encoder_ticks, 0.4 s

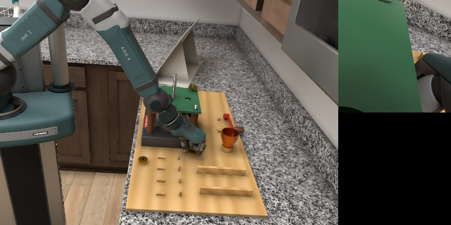R joints -72 39 111 -9 25, 211 564 942, -22 17 -96, 61 79 0, 12, tips 15 28 124, 15 65 125, 6 44 67. Torso joints 700. Base. Camera 980 180 1556, -82 31 -49, 31 95 8
1226,2487,3312,1940,2335,12,15,28,124,15,65,125,6,44,67,700,0,0,2048

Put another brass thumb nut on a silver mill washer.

1226,2474,3314,1951,2335,0,16,40,121,17,52,122,6,44,64,700,0,0,2048
